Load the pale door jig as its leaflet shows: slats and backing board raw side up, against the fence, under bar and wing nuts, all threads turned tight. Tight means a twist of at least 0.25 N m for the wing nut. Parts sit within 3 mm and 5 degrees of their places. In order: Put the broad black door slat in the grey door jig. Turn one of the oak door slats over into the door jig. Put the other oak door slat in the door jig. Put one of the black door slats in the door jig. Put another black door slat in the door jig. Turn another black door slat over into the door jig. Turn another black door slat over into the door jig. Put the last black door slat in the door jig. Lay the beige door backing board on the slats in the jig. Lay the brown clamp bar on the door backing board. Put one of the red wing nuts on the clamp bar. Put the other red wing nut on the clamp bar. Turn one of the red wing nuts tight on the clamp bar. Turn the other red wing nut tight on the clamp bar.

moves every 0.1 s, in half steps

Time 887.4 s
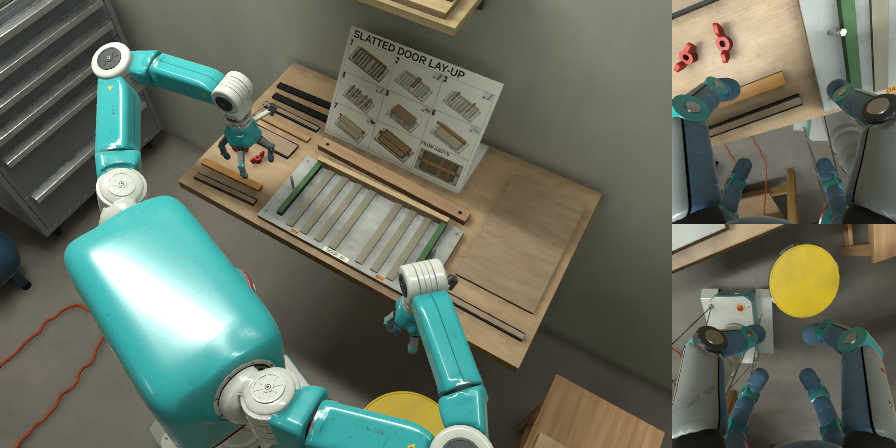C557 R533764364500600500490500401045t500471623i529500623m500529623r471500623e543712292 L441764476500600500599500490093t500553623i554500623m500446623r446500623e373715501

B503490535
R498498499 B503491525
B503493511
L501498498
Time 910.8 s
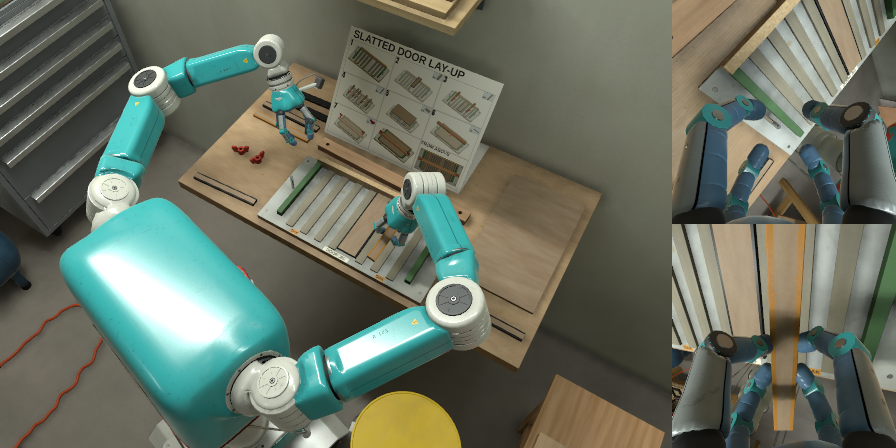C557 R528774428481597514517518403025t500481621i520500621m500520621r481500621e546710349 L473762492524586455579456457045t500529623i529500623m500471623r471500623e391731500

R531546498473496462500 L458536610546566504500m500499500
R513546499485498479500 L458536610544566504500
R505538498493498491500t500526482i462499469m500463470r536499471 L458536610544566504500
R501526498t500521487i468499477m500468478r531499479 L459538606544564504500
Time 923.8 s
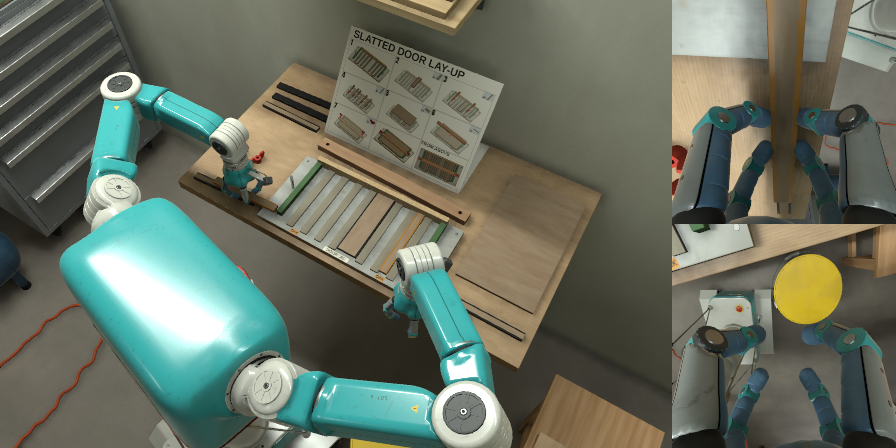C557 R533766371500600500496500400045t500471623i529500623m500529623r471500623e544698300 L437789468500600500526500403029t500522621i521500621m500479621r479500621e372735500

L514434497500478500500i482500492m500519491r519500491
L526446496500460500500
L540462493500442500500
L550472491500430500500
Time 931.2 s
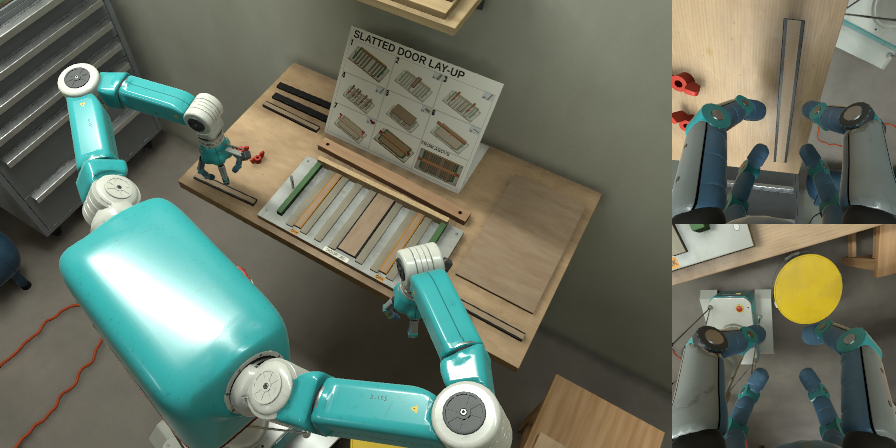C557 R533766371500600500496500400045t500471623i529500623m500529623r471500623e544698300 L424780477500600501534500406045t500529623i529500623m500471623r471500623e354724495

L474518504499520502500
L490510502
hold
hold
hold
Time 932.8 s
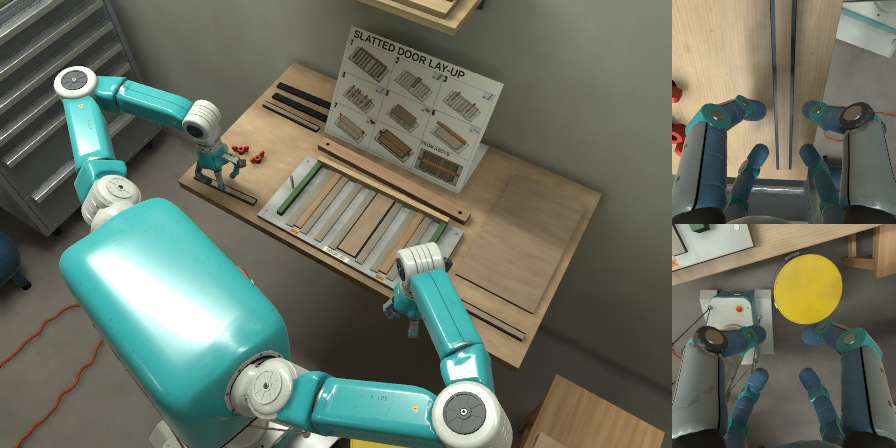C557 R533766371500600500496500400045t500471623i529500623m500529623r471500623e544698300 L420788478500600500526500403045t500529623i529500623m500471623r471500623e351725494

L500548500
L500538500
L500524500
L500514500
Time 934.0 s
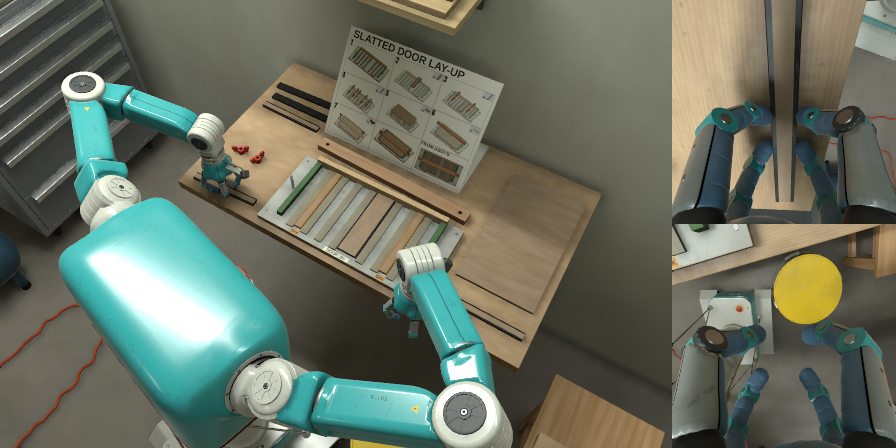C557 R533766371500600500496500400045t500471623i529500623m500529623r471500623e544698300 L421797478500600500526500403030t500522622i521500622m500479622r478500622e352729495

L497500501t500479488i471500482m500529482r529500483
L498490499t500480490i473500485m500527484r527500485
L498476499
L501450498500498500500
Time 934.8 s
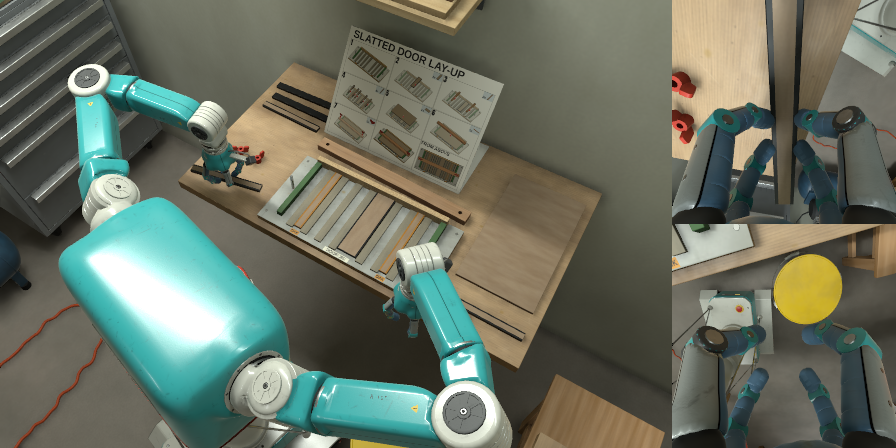C557 R533765371500600500496500400045t500471623i529500623m500529623r471500623e544698300 L427781474498600506547506412026t500520621i519500621m500481621r480500621e358726497

L570472454517430505500e638520528
L576476450520424504500e653498513
L577474448520422504500e651464497
L577476448518422503500e641434475
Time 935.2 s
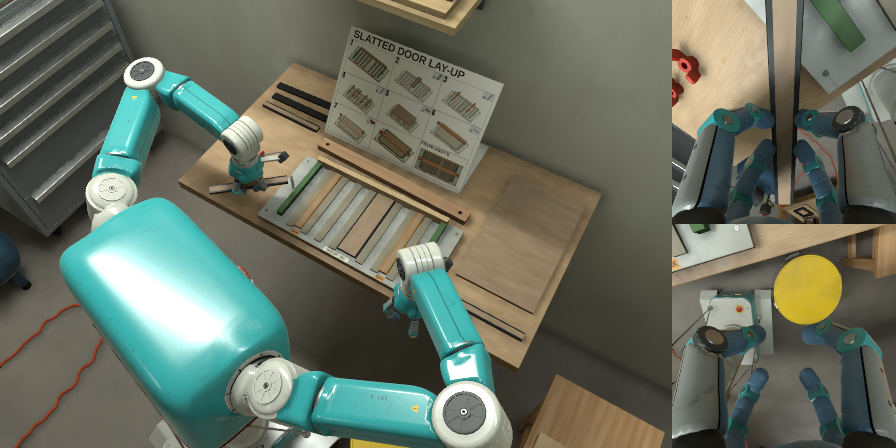C557 R533766371500600500496500400045t500471623i529500623m500529623r471500623e543698300 L443776463487598517586519452026t500520621i519500621m500481621r480500621e390725500

L577482457518424503500e626440464
L587488480519430502500e609452457
L593502507516436503500e591478460
L594516529513446501500e576502465
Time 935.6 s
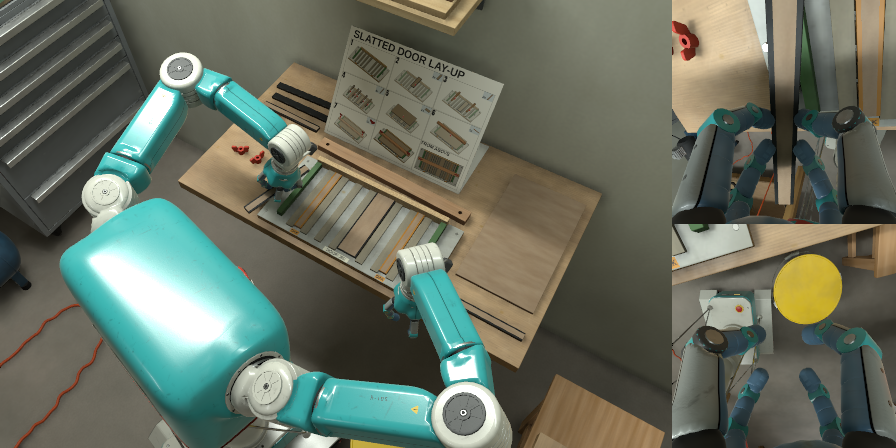C557 R533766371500600500496500400045t500471623i529500623m500529623r471500623e543698300 L460775460476595520597525498026t500520621i519500621m500481621r480500621e414715491

L588526539511456500500e565520469
L560538532508472501500
L532544518504486500500
L512536507
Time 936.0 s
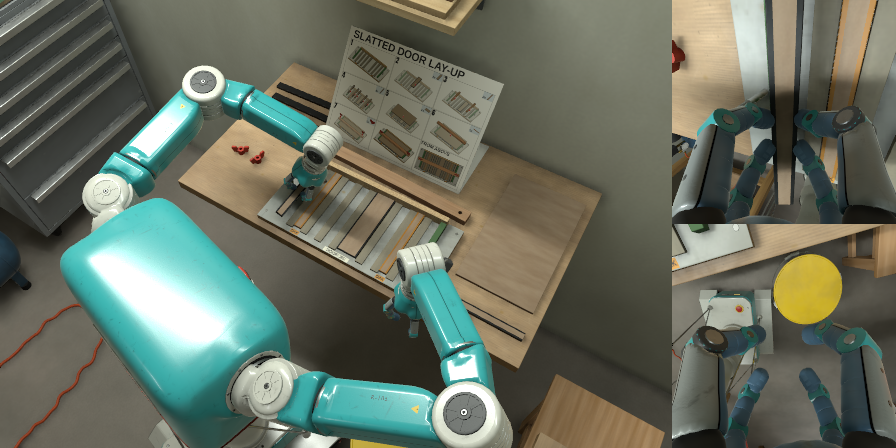C557 R533766371500600500496500400045t500471623i529500623m500529623r471500623e543698300 L474784467470593520594525522026t500520621i519500621m500481621r480500621e425720486

L501524503501498498500
L500512500
hold
hold
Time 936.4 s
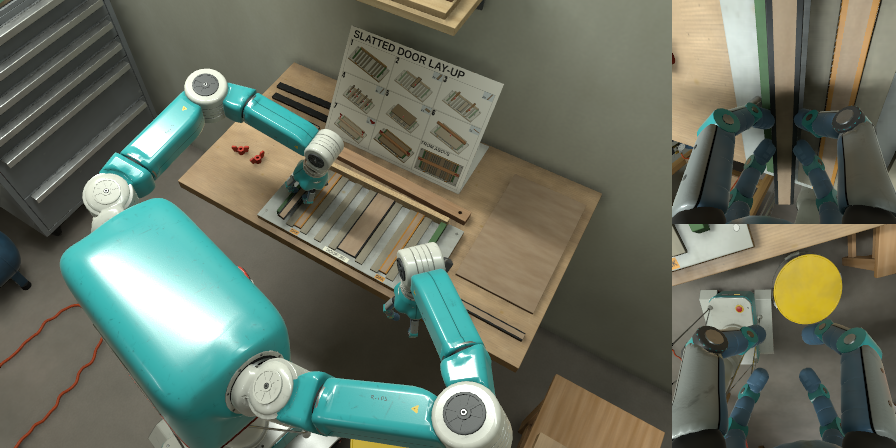C557 R533766371500600500496500400045t500471623i529500623m500529623r471500623e543698300 L474787467470593520594525523026t500520621i519500621m500481621r480500621e425722486

hold
hold
L499500502
L502506505
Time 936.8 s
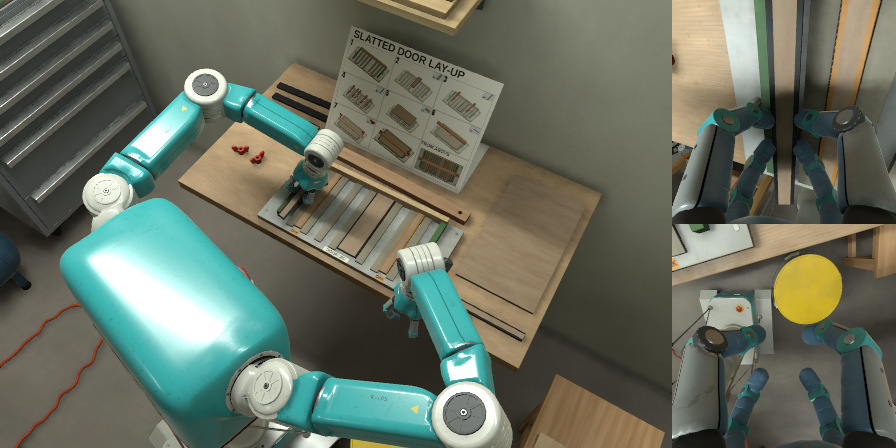C557 R533766371500600500496500400045t500471623i529500623m500529623r471500623e543698300 L474787467471594520594525523026t500520621i519500621m500481621r480500621e425722486

L505514509
L507516509
L504512510
L503508508
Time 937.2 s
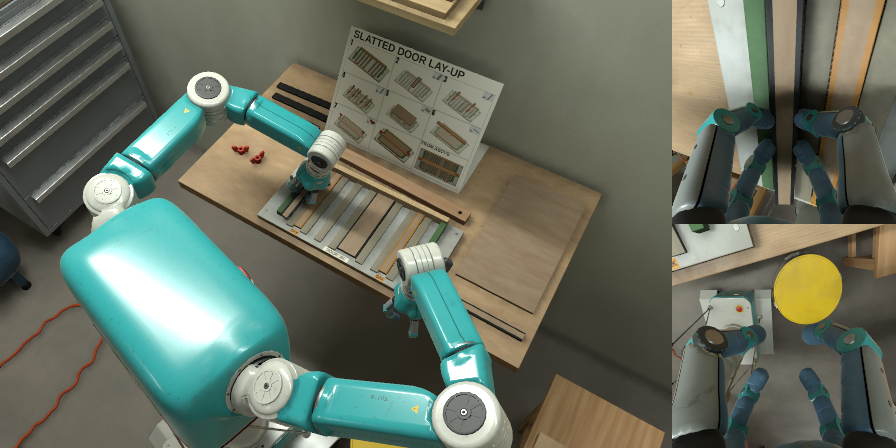C557 R533766371500600500496500400045t500471623i529500623m500529623r471500623e543698300 L476791470470593520594525523026t500520621i519500621m500481621r480500621e426724486

L502502505
L505500504t500482491i474501484r526501485
hold
L502500505
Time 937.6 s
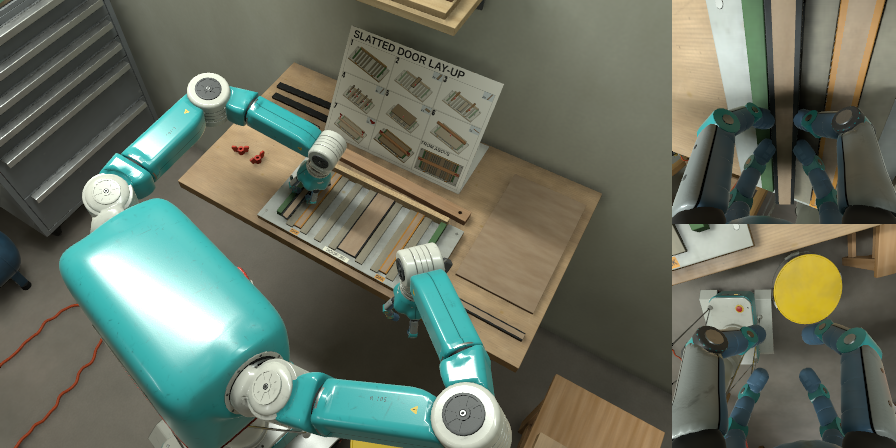C557 R533765371500600500496500400045t500471623i529500623m500529623r471500623e543698300 L476791470470593519594525523026t500520621i519500621m500481621r480500621e426725486

hold
hold
Lt500491496i486500493m500514494r514500494
L501500503t500500499i499500500m500501500r501500500
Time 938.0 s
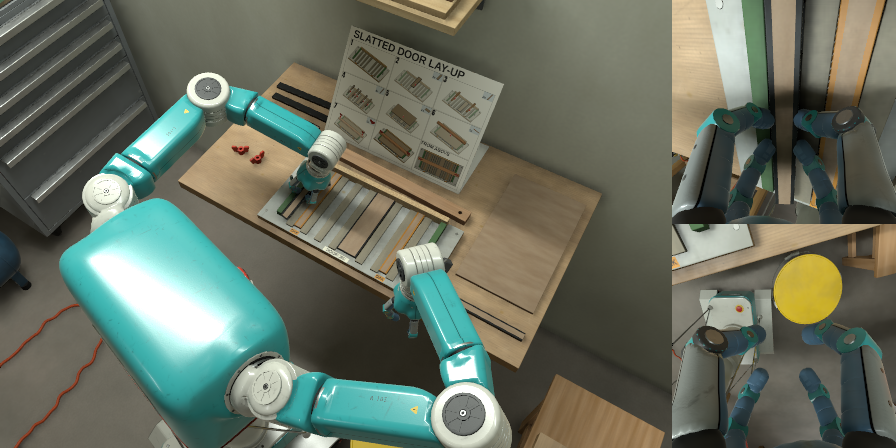C557 R533765371500600500496500400045t500471623i529500623m500529623r471500623e543698300 L476791470470594519594525523027t500520621i520500622m500480622r479500621e426725486

Lt500502500i501500500m500499500r499500500
L501500503t500503500i502500500m500498500r498500500
L499498502t500503501i503500500m500497500r497500500
Lt500509501i509500500m500491500r491500501
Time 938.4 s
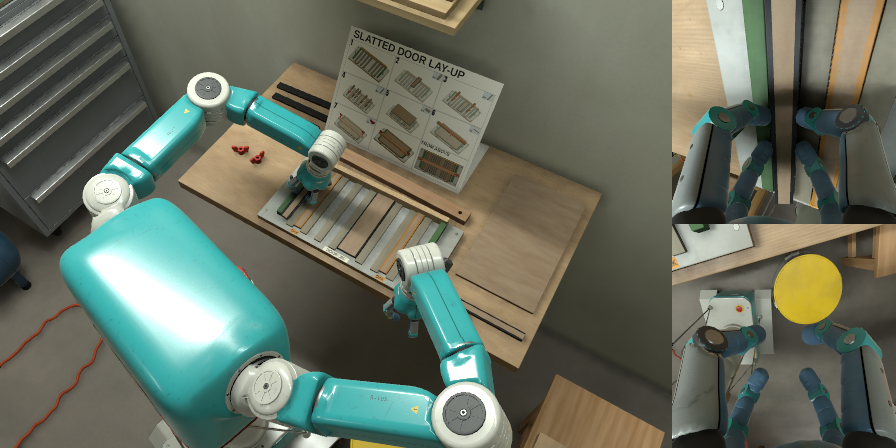C557 R533766371500600500496500400045t500471623i529500623m500529623r471500623e543698300 L476791470470594520594525523033t500523621i524500622m500476622r477500621e426724486

L498498499t500515501i514500500m500486500r486500501
Lt500517502i512500501m500488501r484500502
Lt500516502i507500501m500493501r484500502
Lt500514502i502500501m500498501r486500502
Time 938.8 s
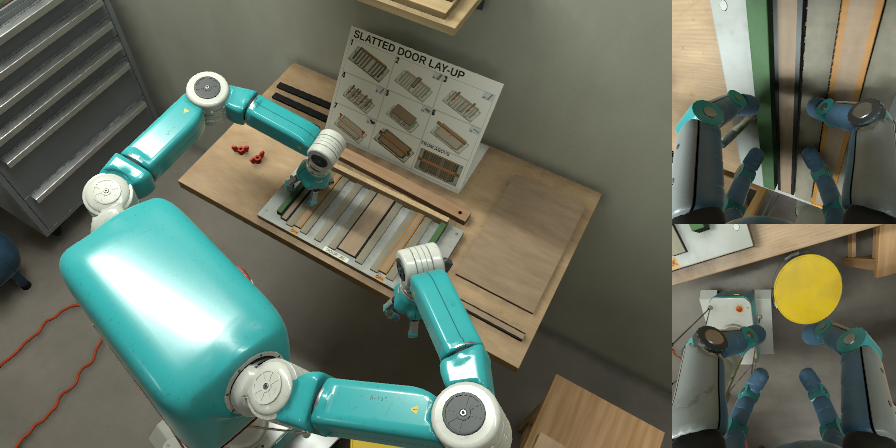C557 R533765371500600500496500400045t500471623i529500623m500529623r471500623e543698300 L476790470471594520594524523057t500535622i536500623m500464623r467500622e426724486

Lt500512502r487500501
Lt500508502r493500502
Lt500495500i489500498m500510498r508500499
Lt500485497i478500493m500522493r522500495
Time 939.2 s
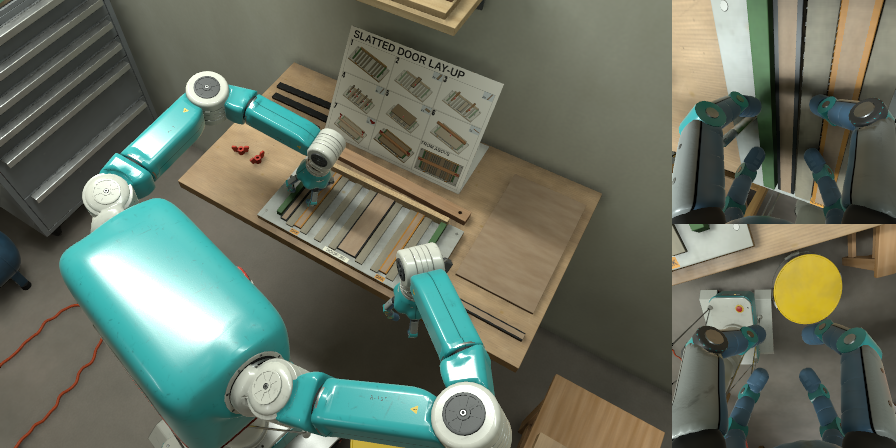C557 R533766371500600500496500400045t500471623i529500623m500529623r471500623e544698300 L476790470471594520594524523057t500537622i534500623m500466623r464500622e426724486

Lt500477492i469500486m500531486r533500487
L496496498t500478492i473500487m500527487r529500487
L499478497500502500500t500506504i513500506m500487506r488500505
L497468497498502499500i521500510r479500510
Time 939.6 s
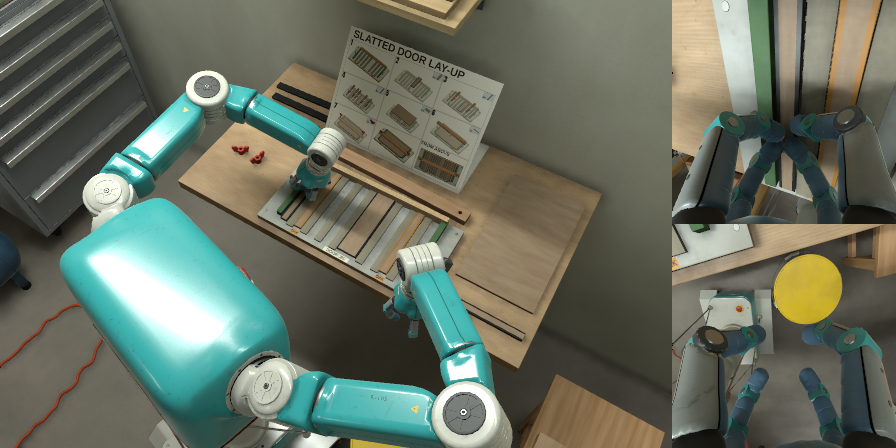C557 R533766371500600500496500400045t500471623i529500623m500529623r471500623e543698300 L476789470471594520594525522012t500516617i509500614m500490614r491500614e426723486

L496478498i521500509
hold
Li504500501r496500501
L498492499
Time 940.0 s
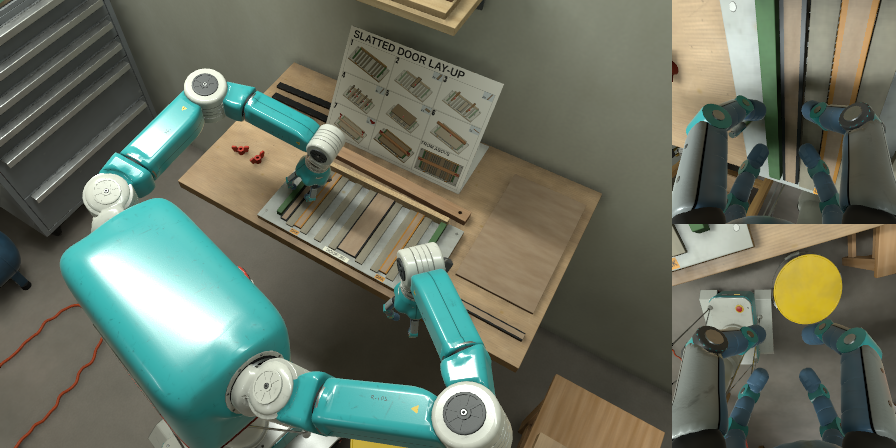C557 R533766371500600500496500400045t500471623i529500623m500529623r471500623e543698300 L476786470471594519594525522045t500529623i529500623m500471623r471500623e425722487

L496476498
L486456498497502497500
L458440502493508491500
L424436509488512486500
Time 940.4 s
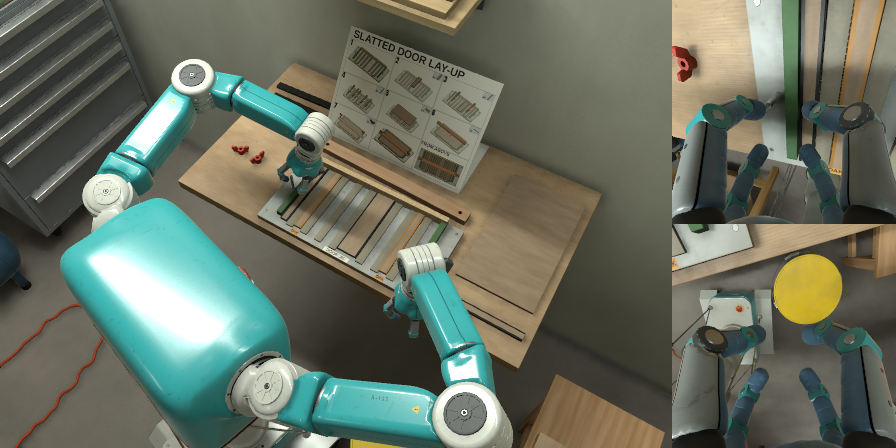C557 R533766371500600500496500400045t500471623i529500623m500529623r471500623e543698300 L470777470476596517596521517045t500529623i529500623m500471623r471500623e419718489

L393444517484516480500
L376456521482518477500
L369466522481520479500
L381472519482518481500
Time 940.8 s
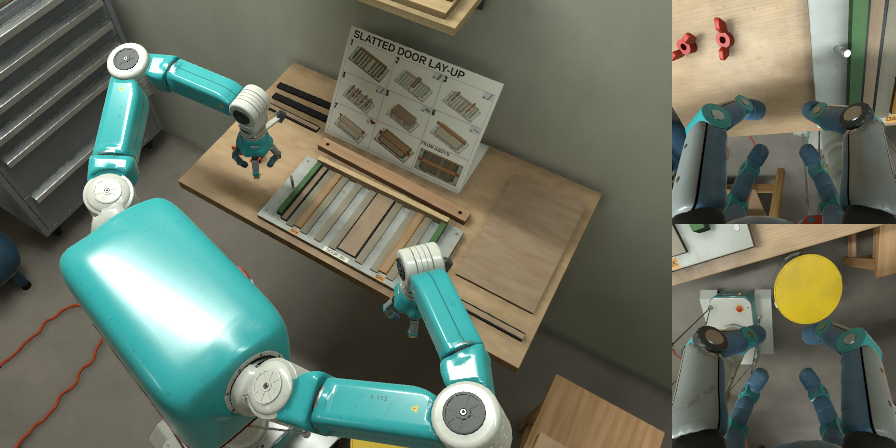C557 R533766371500600500496500400045t500471623i529500623m500529623r471500623e544698300 L444768475494600506600506502045t500529623i529500623m500471623r471500623e385713498

L411480514487514486500
L444486509491508490500
L477492503
L493496501
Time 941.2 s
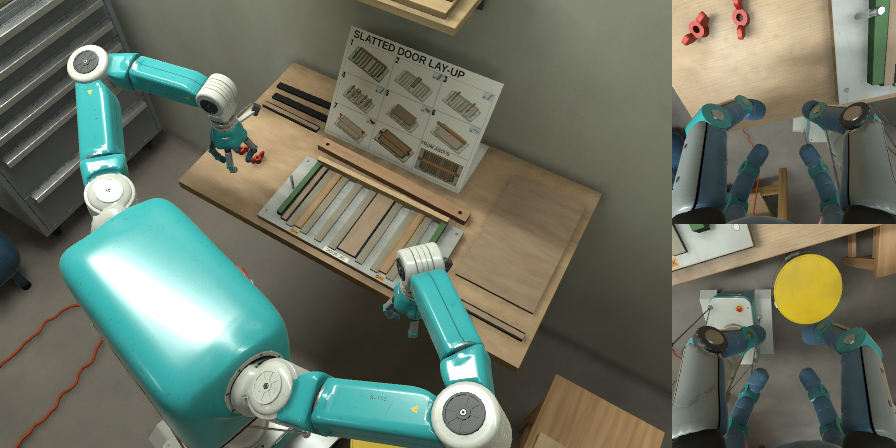C557 R533766371500600500496500400045t500471623i529500623m500529623r471500623e544698300 L434766476501600500600499497045t500529623i529500623m500471623r471500623e364712496

L500498500
hold
B502500500
B512500500
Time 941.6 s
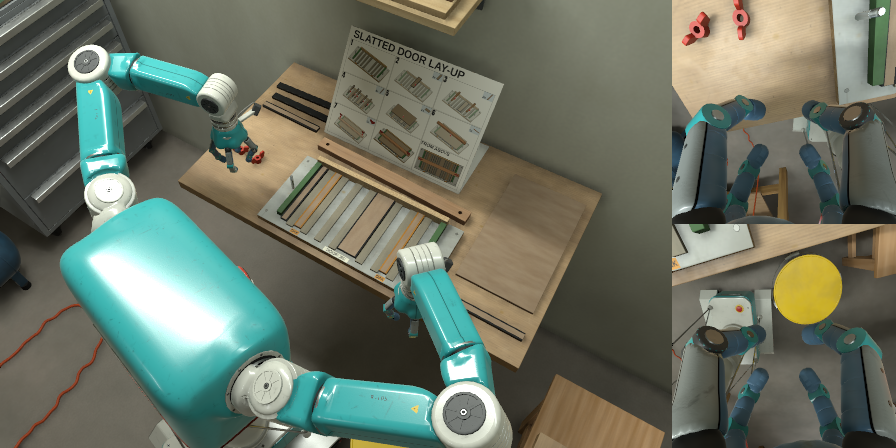C557 R533765371501600500496500400045t500471623i529500623m500529623r471500623e544698300 L435766477500600500600500497045t500529623i529500623m500471623r471500623e365712496

B527500500
B540500500
B547500500
B546500500
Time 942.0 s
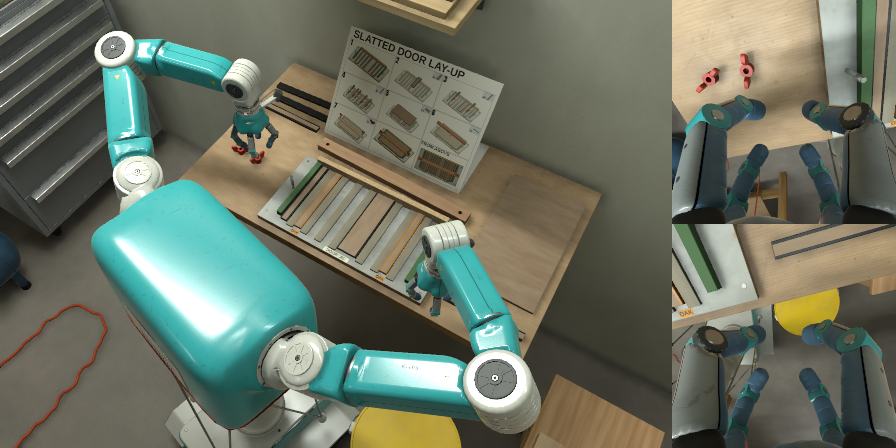C557 R547766384500600500496500400045t500471623i529500623m500529623r471500623e555698311 L448766489500600500600500497045t500529623i529500623m500471623r471500623e376712507

B539500500
B526500500
hold
hold
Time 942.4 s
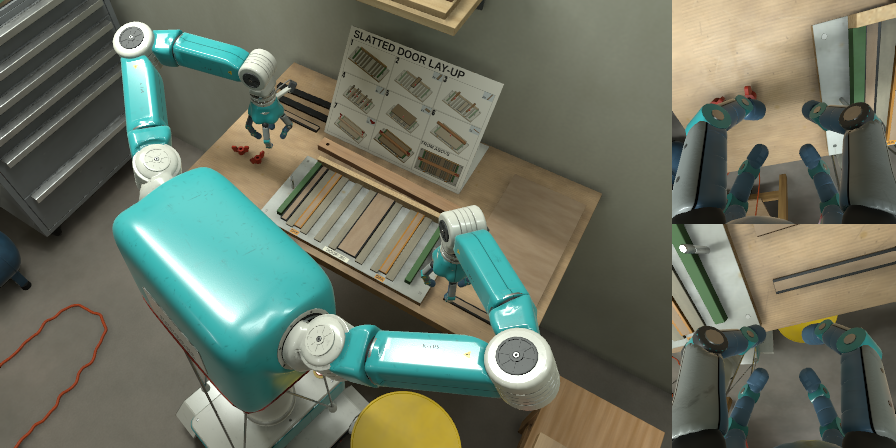C557 R553766389500600500496500400045t500471623i529500623m500529623r471500623e563698319 L454766495500600500600500497045t500529623i529500623m500471623r471500623e384712515

hold
hold
hold
hold
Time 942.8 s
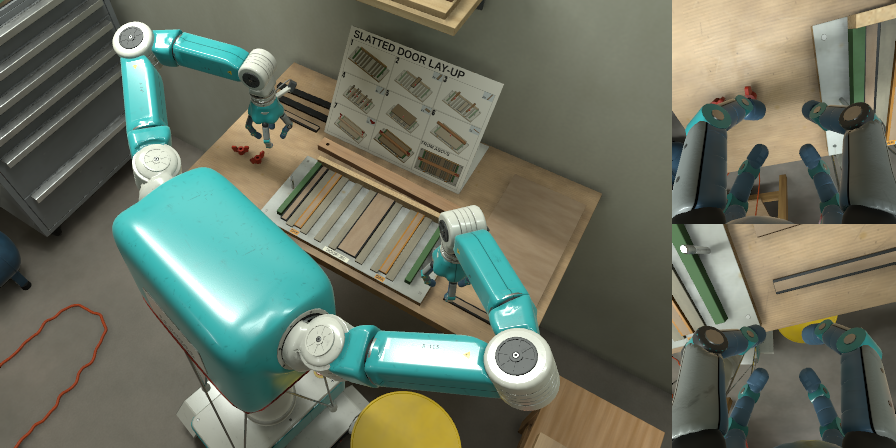C557 R553766390500600500496500400045t500471623i529500623m500529623r471500623e564698319 L455766495500600500600500497045t500529623i529500623m500471623r471500623e385712515

L500500515500514500500 B500500500
L506506537500532500500
L511512566500554500500
L513516588500576500500
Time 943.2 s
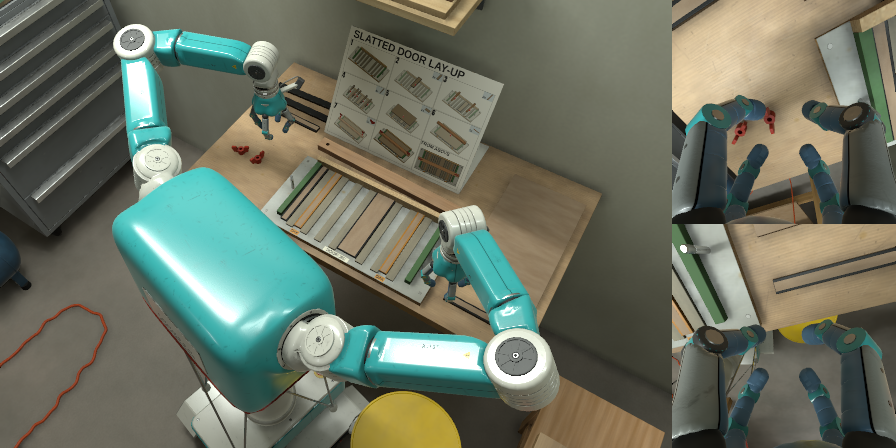C557 R553766390500600500496500400045t500471623i529500623m500529623r471500623e564698319 L456768506500600500594500467045t500529623i529500623m500471623r471500623e384714515

L515520602500588500500
L517522607503592499500
L517522607503594499500
L516522605503592499500e529518508
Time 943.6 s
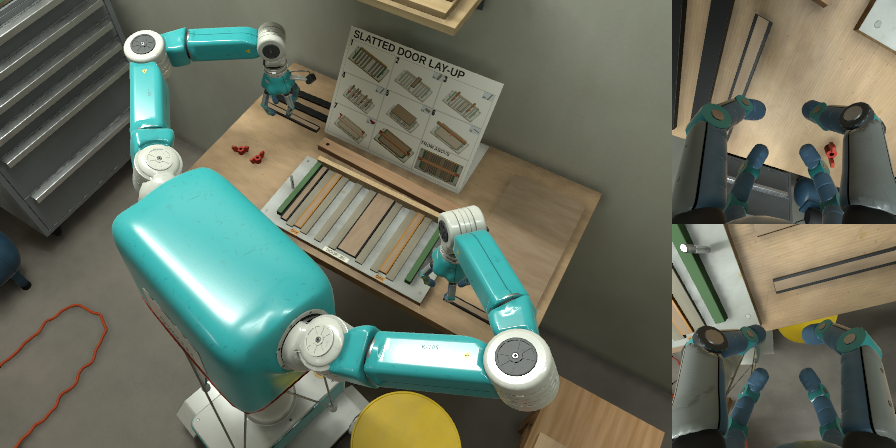C557 R553766390500600500496500400045t500471623i529500623m500529623r471500623e564698319 L460773526500600499559499419045t500529623i529500623m500471623r471500623e388719517

L513530588500576500500
L509534565500558500500
L505532535503534499500
L500524511503514499500
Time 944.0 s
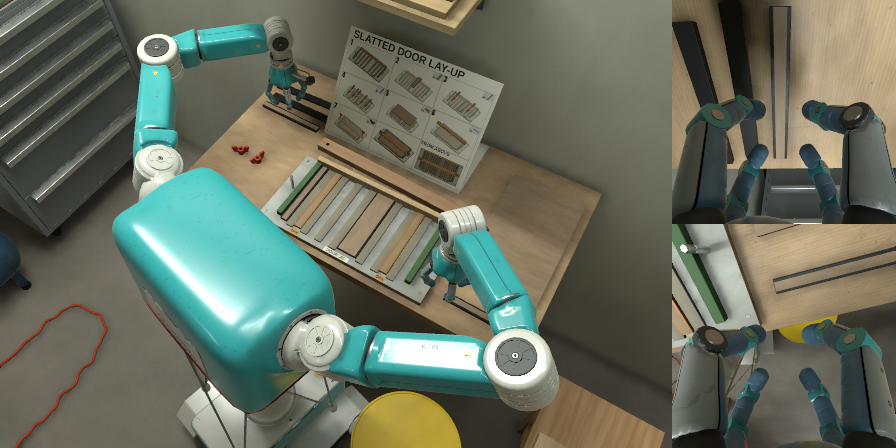C557 R553766390500600500496500400045t500471623i529500623m500529623r471500623e564699319 L462780541500600499519499402045t500529623i529500623m500471623r471500623e393723519

L497512501
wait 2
L501496498
L501498498
L500506500
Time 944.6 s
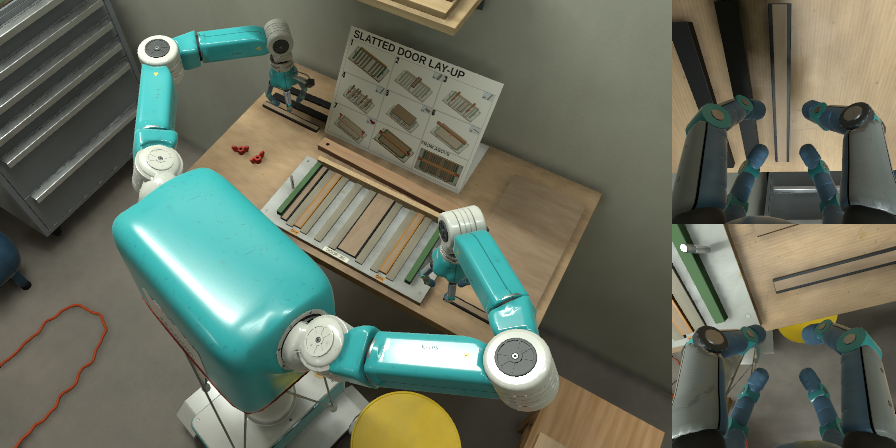C557 R553766390500600500496500400045t500471623i529500623m500529623r471500623e564699319 L462782542501600499518499402045t500529623i529500623m500471623r471500623e393724519

L500518500
L501534503502498501500
L501548503
L499550502
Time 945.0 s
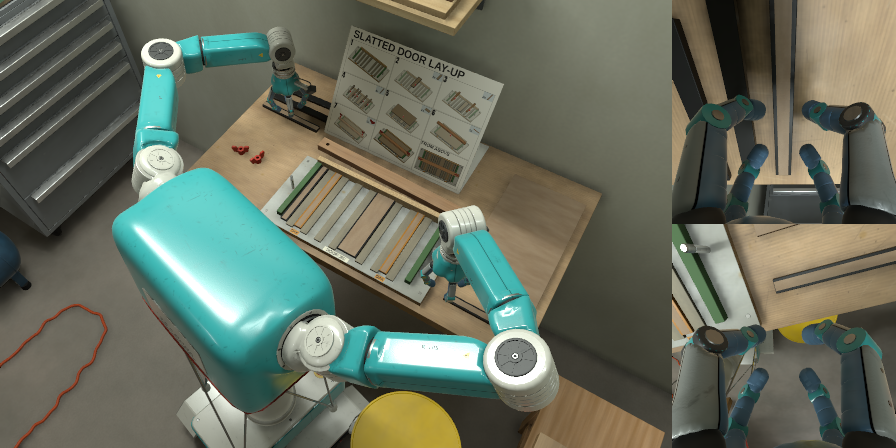C557 R553766390500600500496500400045t500471623i529500623m500529623r471500623e564699319 L462788542500600500518500402045t500529623i529500623m500471623r471500623e394727519

L499542502
L500528500
L498514499
L498504499
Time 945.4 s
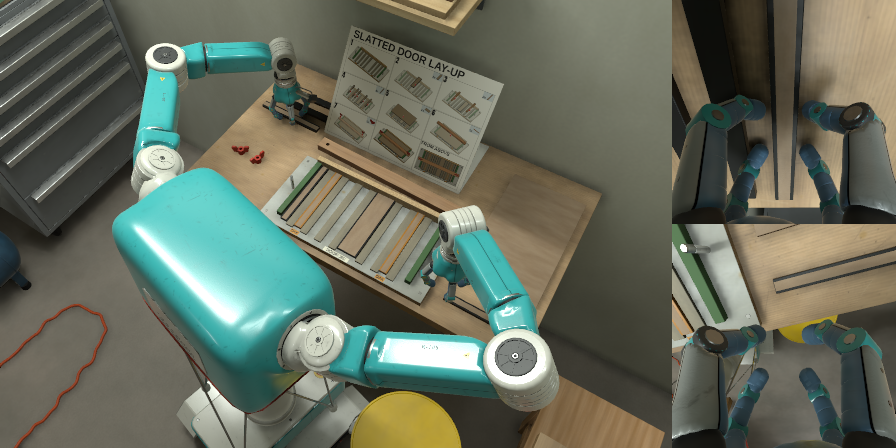C557 R553766390500600500496500400045t500471623i529500623m500529623r471500623e564699319 L462797542500600500518500402045t500529623i529500623m500471623r471500623e395731519

hold
hold
Lt500492500i492500500m500508500r507500500
Lt500495499i495500499m500505499r505500499
Lt500487495i482500493m500518493r518500493
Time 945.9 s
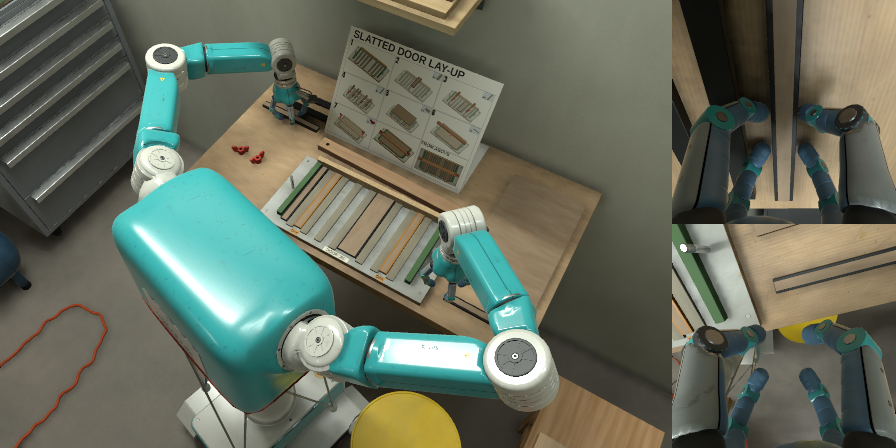C557 R553766390500600500496500400045t500471623i529500623m500529623r471500623e564699319 L462797542500600500518500402036t500524623i525500623m500475623r474500623e395731519

Lt500480490i472500485m500528485r528500485
L498492499t500479489i471500483m500529484r529500484
L498482499t500481490i474500485m500526485r526500485
L501464498
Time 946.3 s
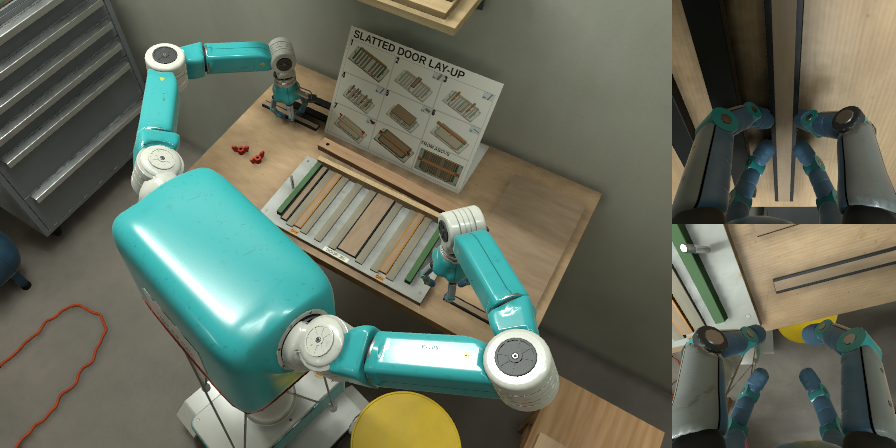C557 R553766390500600500496500400045t500471623i529500623m500529623r471500623e564699319 L462796542500600500518500402027t500520621i520500621m500480621r479500621e394730519

L501440494500498500500r526500485
L505430478500486500500
L513436453500468500500
L522450427500450500500
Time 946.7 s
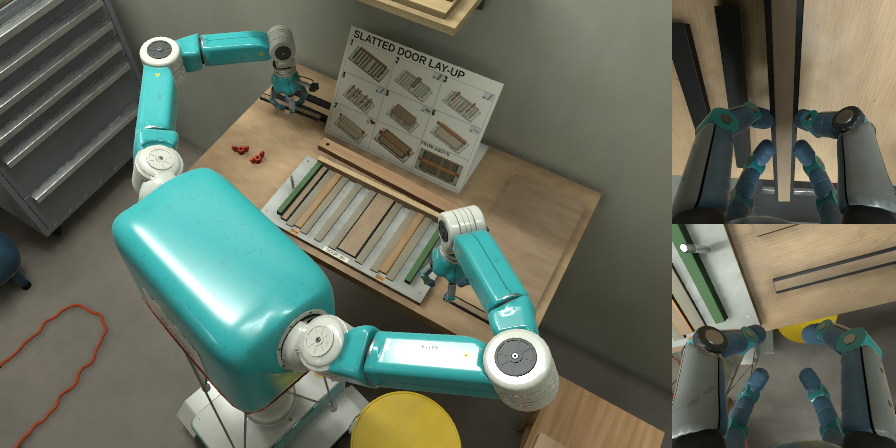C557 R553766390500600500496500400045t500471623i529500623m500529623r471500623e564699319 L464783537500600500530500405027t500520621i520500621m500480621r479500621e394725519

L530464404500434500500e516474498
L535472391500422500500e524480499
L538474386498418499500e535484500
L536476385498420499500e544488499
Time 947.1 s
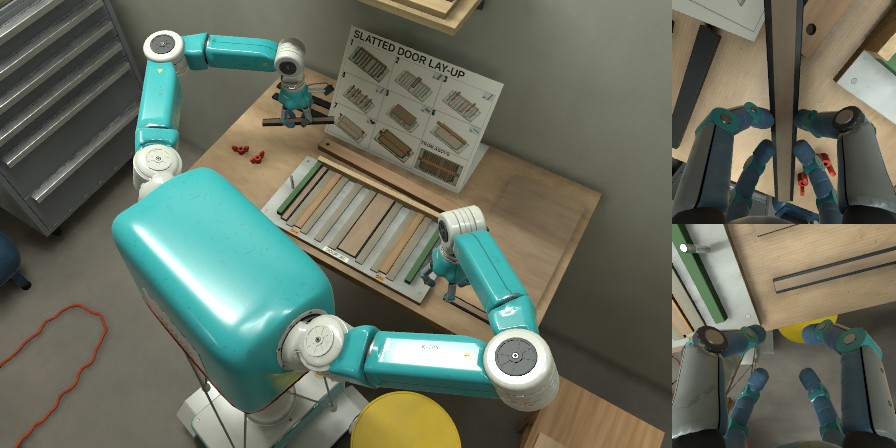C557 R553766390500600500496500400045t500471623i529500623m500529623r471500623e564698319 L471777515500600500575500434027t500520621i520500621m500480621r479500621e399720519

L536478385498420499500
L538482384498426499500
L538492384498438499500
L539502377500446500500
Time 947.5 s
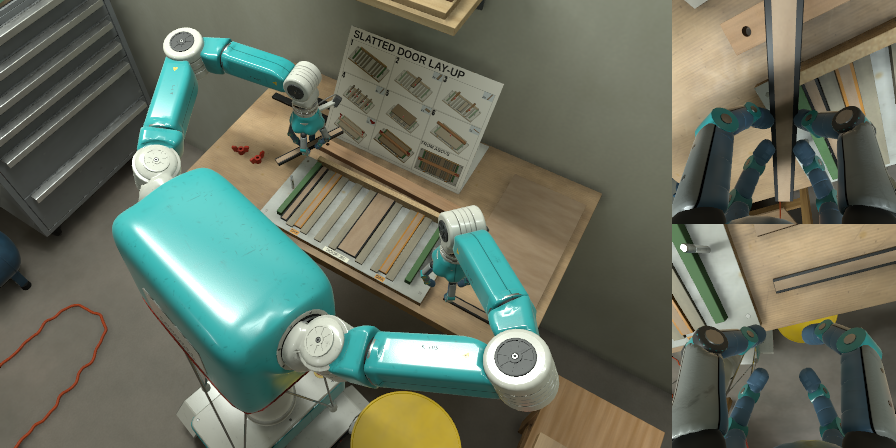C557 R553766390500600500496500400045t500471623i529500623m500529623r471500623e564699319 L480774490500600500598500481027t500520621i520500621m500480621r479500621e413719518

L539510377500454500500
L538516379498460499500
L536522389498466499500
L529528410498472499500e577510467
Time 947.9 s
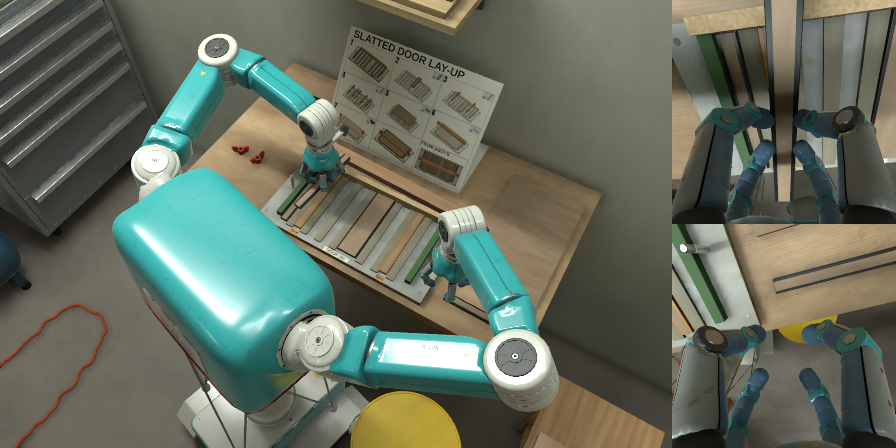C557 R553766390500600500496500400045t500471623i529500623m500529623r471500623e564699319 L488778464500600500599500511027t500520621i520500621m500480621r479500621e434720512

L518538442500482500500e552512474
L508538471500490500500
L502530490
L499518497
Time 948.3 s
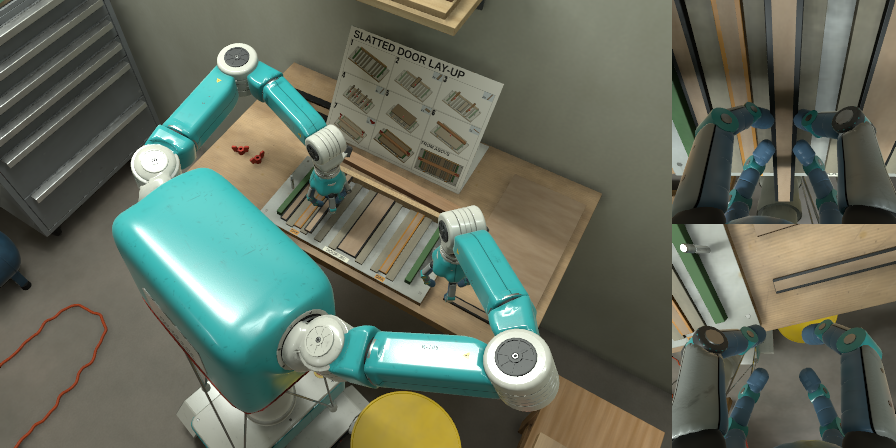C557 R553766390500600500496500400045t500471623i529500623m500529623r471500623e564699319 L491786456499600500598501520027t500520621i520500621m500480621r479500621e441723508

hold
L498500499
hold
hold
L501500503
